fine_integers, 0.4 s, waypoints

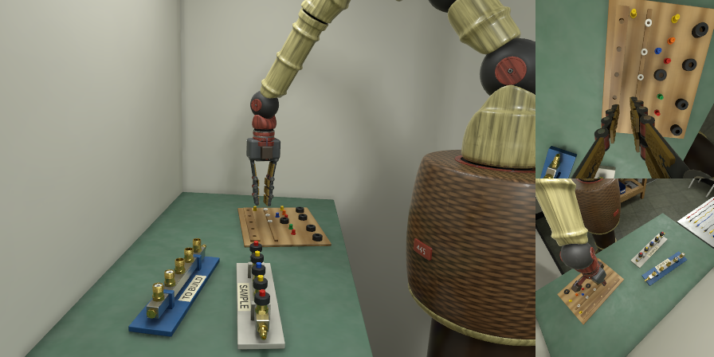R 430 -479 950, 0 1 -100, -100 0 0, 20. Base. Camera 771 769 1333, -27 -93 -24, -96 27 3
43038,-47874,95042,-22150,22138,145,1985,0,0,0

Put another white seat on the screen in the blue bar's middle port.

39197,-52877,91227,-20876,23433,55,1986,-3,-22,-1
